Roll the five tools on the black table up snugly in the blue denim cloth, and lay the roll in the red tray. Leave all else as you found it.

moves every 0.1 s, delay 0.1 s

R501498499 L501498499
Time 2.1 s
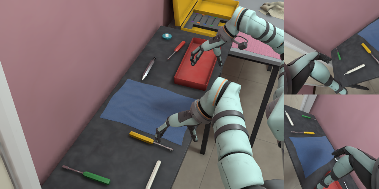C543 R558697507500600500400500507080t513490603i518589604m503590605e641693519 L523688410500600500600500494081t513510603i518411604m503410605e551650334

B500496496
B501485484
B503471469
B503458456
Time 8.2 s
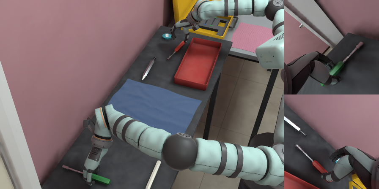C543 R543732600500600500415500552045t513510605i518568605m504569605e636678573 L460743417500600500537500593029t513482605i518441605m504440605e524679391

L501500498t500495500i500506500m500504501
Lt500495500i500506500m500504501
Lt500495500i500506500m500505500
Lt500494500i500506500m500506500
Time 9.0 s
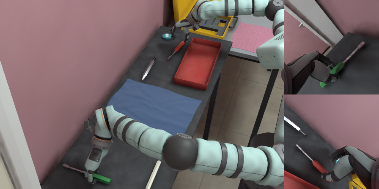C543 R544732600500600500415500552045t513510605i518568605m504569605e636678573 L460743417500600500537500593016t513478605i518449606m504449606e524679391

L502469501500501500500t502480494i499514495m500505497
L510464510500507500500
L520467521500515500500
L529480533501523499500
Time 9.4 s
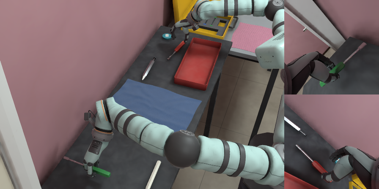C543 R543732600500600500415500552045t513510605i518568605m504569605e636678573 L462733419500600500541500591013t513476605i518451606m503449605e526674390

L536493542501529498500
L538499545500532498500
L539500546501532498500
L539500547501532498500
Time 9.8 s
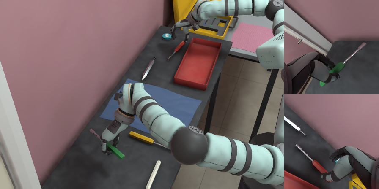C543 R543732600500600500415500552045t513510605i518568605m504569605e636678573 L476729437501600500575499567013t513476605i518451606m503449605e528668387

L539500546501532498500
L539500546501532497500
L539500547501533497500
L539500547501533498500
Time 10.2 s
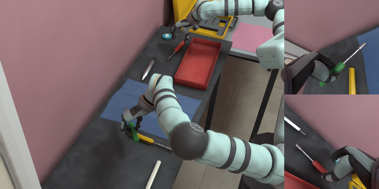C543 R543732600500600500415500552045t513510605i518568605m504569605e636678573 L493729458504600499597497524013t513476605i518451606m503449605e528668391

L539501546502532498500
L537503543502530498500
L533506538501527498500
L523515526501519498500
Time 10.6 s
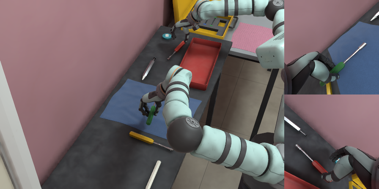C543 R543732600500600500415500552045t513510605i518568605m504569605e636678573 L509730478505600497597494476013t513476605i518451606m503449605e526672399

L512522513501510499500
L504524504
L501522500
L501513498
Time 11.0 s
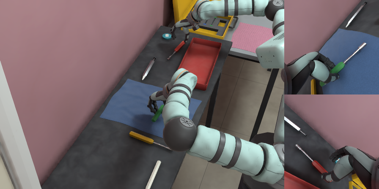C543 R543732600500600500415500552045t513510605i518568605m504569605e636678573 L515739486506600497591493458013t513476605i518451606m503449605e525678404

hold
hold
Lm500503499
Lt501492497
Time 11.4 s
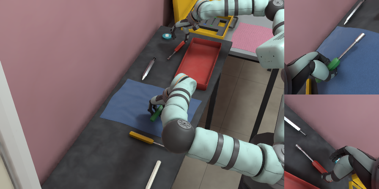C543 R543732600500600500415500552045t513510605i518568605m504569605e636678573 L516742486506600497591493458000t513465602i518458604m504453603e524680404

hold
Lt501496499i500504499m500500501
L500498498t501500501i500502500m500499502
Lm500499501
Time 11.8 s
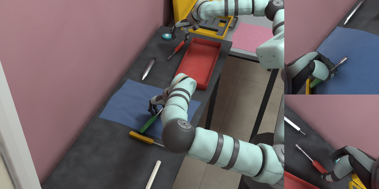C543 R543732600500600500415500552045t513510605i518568605m504569605e636678573 L516742486506600497591493458000t513464602i518458604m504455603e524680404

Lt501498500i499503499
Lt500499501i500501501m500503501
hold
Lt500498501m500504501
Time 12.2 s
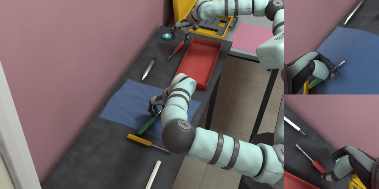C543 R543732600500600500415500552045t513510605i518568605m504569605e636678573 L515742486506600497591493458000t513466604i518457605m504454605e524680404

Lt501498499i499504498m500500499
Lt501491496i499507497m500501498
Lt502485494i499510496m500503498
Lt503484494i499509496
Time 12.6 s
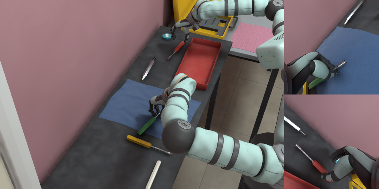C543 R543732600500600500415500552045t513510605i518568605m504569605e636678573 L515742486506600497591493458000t512467604i517460605m504457604e524680404

R501500498t500504500i500497500m500497500 Lt502489496i499506497m500502499
R501506498t500505500i500495500m500495500 Lt501498500i499501500m500499500
R501513499500499500500t500505500i500495500 L501498499t501502500i500499500m500498500
R501517499t500505500i500495500m500495500 L501497499t501503500i500499500m500498500
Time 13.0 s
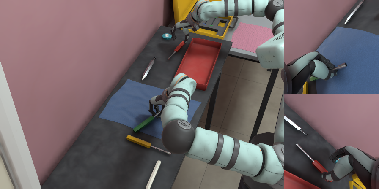C543 R544733600500600500415500552040t513513605i518566605m504566605e636679573 L515742486506600497591493458000t511465604i517459605m503458604e524680404

R501518498500499500500t500504500i500495500m500496500 Lt501503500i500498501m500497500
R501516498t500504500i500495500m500496500 L500497499t501503500m500497500
R501512498t500504500i500494500m500496500 L500496499t501506500i500492500m500493500
R501505498t500504500i500494500m500496500 L500492498t501511500i500490499m500488501
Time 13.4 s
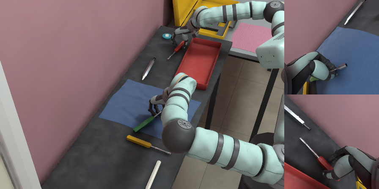C543 R544742600500600500414500551029t513518605i518560605m504561605e635681574 L515742486506600497591493458001t512469604i517457606m503454604e524680404

Rt500505500i500494500m500496500 L500486497t501516500i500481499m500486501
Rt500505500i500494500m500496500 L498479493t500518500i500480500m500485501
Rt500505500i500494500m500496500 L495474489t500512500i500485500m500488500
Rt499500500i500497500m500496501 L494473487t500506500m500492500
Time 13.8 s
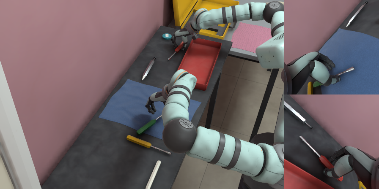C543 R544743600500600500414500551018t513523605i518553606m504556605e635682574 L515736485506600497591493458033t513484604i518439605m503439605e525677402

Ri500499499m500496500 L494476487
Rt500500499m500495500 L497486492
Rm500494499
Rt501507498i500496499m500499499
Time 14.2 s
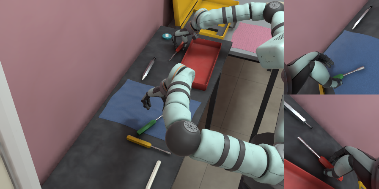C543 R544743600500600500414500551017t512522605i518551605m504551606e635682574 L512727481506600497591493458046t512490604i518432605m503431605e526673397

Rt501514497i500492498m500499498
R501494499t501519495i499489497m500497498 L499499496500504500500
R501480499i499489496m500495498 L496500490501517500500
R499468495m500494498 L493502484502530500500
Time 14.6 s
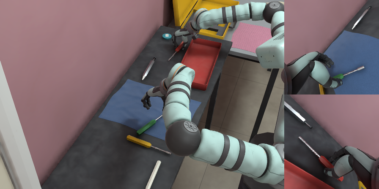C543 R544743600500600500414500551014t513525604i518550606m503551605e635681574 L512727480506600497590493456046t512490604i518432605m503431605e526674396

R495464482499500498500e494487495 L490503479502540500500
R492468469498499496500 L488504476502546500500
R487481456497499494500 L487504476503548500500
R485493446496499492500 L487503477503548501500
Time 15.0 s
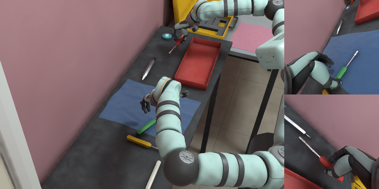C543 R542730593503600498414503550013t512525604i518550605m503551605e635677572 L508729472504600496552494415046t512490604i518432605m503431605e524685379

R484498443496498492500 L487504477503548501500
R484499442495498492500 L488504477502547501500
R484499442495498492500e463489485 L490503480502541501500
R484498443496498492500e462487481 L493502485502532501500
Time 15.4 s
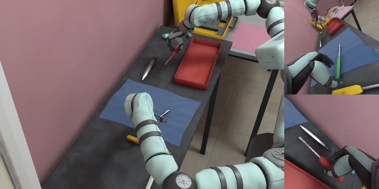C543 R535728569515599492414517548013t512525604i518550605m503551605e624672568 L502731462501600499482499402046t512490604i518432605m503431605e523696374

R484498442496498492500e461489478 L498500492501517501500
R484499442495498492500 L501499498500505500500
R484498443495498493500 L501499499499501500500
R484499443495499493500
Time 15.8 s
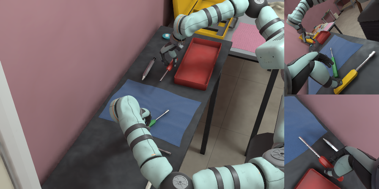C543 R528728543528595487415531544013t512525604i518550605m503551605e608667559 L500732458501600501454501411046t512490604i518432605m503431605e523699376

R484499443495499492500
R484499443496498493500
R486502446496498494500
R488507454496499494500
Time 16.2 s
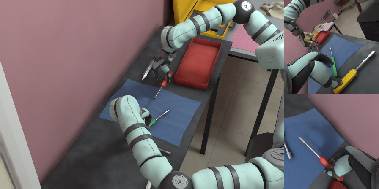C543 R521728517539590482419543540013t512525604i518550605m503551605e592666545 L500732458500600500454500411046t512490604i518432605m503431605e522699376

R493515471497499496500e478511478
R498521487
R500523497
R501521500
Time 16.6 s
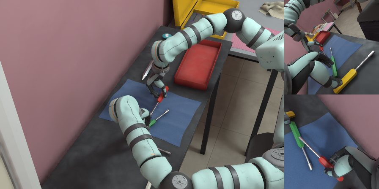C543 R518735503546587479422550537013t512525604i518550605m503551605e583669536 L500732458500600500454500411046t512490604i518432605m503431605e523698376

R502511501
hold
hold
hold
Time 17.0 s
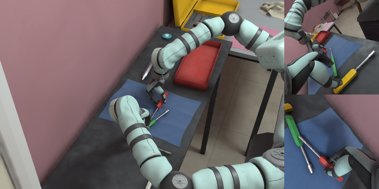C543 R518741503545587479421550537013t512525604i518550605m503551605e582672537 L500732458500600500454500411046t512490604i518432605m503431605e523699376

hold
hold
R502499501 L502498502
hold
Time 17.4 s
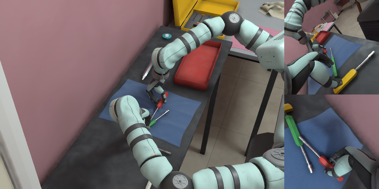C543 R518741503545587479421550537013t512525604i518550605m503551605e582672537 L500732458500600500454500411046t512490604i518432605m503431605e523699376

R502498501
L502499500
hold
hold
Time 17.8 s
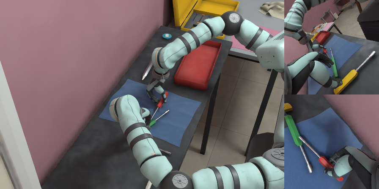C543 R518741503545587479421550537013t512525604i518550605m503551605e582672537 L500732459500600500454500411046t512490604i518432605m503431605e523699377

R502485501t501517495i499487495 L503498506499484500500t500498500i500501500
R503472505t502518494 L505498512499468500500t501493500i500503500m500502500
R511471520500500500500 L508497515499459501500t500498500i500502500
R520478538t502519494 L508497518499453501500t500496500i500503500
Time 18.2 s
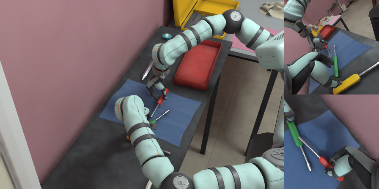C543 R518735504545587479421550537013t512525604i517550605m503551605e584670537 L501732461501600499476499403044t513488604i518433605m503432605e523697374

R525485551 L508498520499451500500t500501500i500500501
R526491555 L508498520499452500500i500499500
R523494548 L507498517500458500500t500502500
R518495536 L505497513500467501500
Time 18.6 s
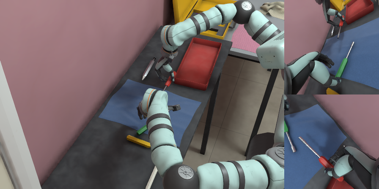C543 R527729524545587479421550536013t512525604i517550605m503551605e596667551 L504732469502600497546496412041t513487604i517434606m503433605e524688376

R510497518 L503497506500481501500
hold
hold
hold
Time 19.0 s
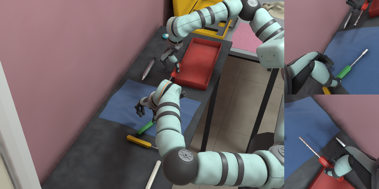C543 R532728535545587479421550536013t512525604i517550605m503551605e602668556 L505732473502600498572497430042t513488604i518433605m503433605e524683382

R501498500
hold
L501502500t500495500i500505500m500505500
R501498499 L501509500
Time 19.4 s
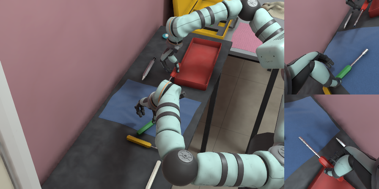C543 R532728535545587479421550536013t512525604i517550605m503551605e602668556 L505732473502600498572497430042t513488604i518433605m503433605e524683382

L501514500t500495500i500505500m500505500
L501517499t500496500i500505500m500505500
L501516499t500496500i500504500m500505500
L501513500t500496500i500504500m500505500
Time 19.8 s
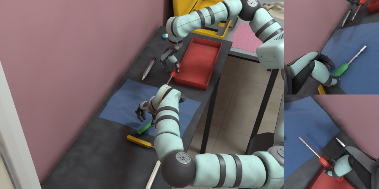C543 R532728534545587479421550536013t512525604i517550605m503551605e602668556 L505738473502600498571497430031t513482604i517439605m503439605e523687383

Rt502518494i500486494 L501508500t500496500i500504500m500505500
L501503499t500496500i500504500m500505500
Lt500496500i500504500m500505500
Lt500496500i500504500m500505500
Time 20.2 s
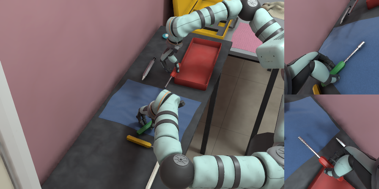C543 R532728534545587479421550536013t512525604i517550605m503551605e602668556 L505743473502600498571497430020t513478604i517444605m503446605e522689383

Lt500501500i500504500m500501500
Li500505500m500499500
Lt500495499i500502499m500502499
Lt501486496i500505498m500505498
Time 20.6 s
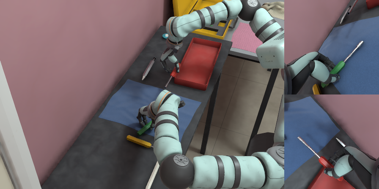C543 R532728534545587479421550536013t512525604i518549605m503551605e602668556 L505743473502600498572497430017t513478605i517448606m503448605e522689383

Lt502479493i500509496m500507497
Li500510496
Li499511496m501507497
L501498499t501482494
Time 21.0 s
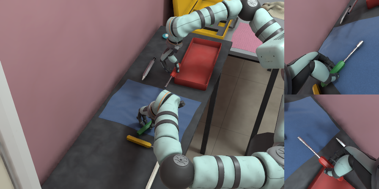C543 R532728534545587479421550536013t512525604i518549605m503551605e602668556 L505743473502600498572497430014t513475604i518448605m503449605e522689383

hold
hold
L502488500500499499500e501491502
Re497499497 L504479503500497499500e501487507
L512482513499489500500e500488521
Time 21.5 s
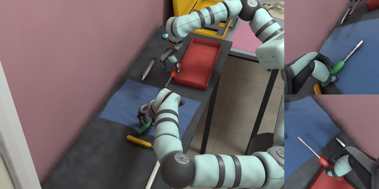C543 R532728534545587479421550536013t512525604i518549605m503551605e602668556 L505740473503600498572496431014t513475604i517448605m504449605e523687383

L520490522499482499500e501485538
L522498524499480498500
L519505521499483499500
L512511512499490500500
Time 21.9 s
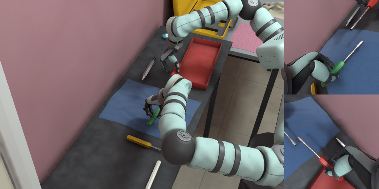C543 R532728534545587479421550536013t512525604i518549605m503551605e602667555 L513737482506600497587494451014t513475604i517448605m504449605e523681395

L505514503
L501509499
hold
hold
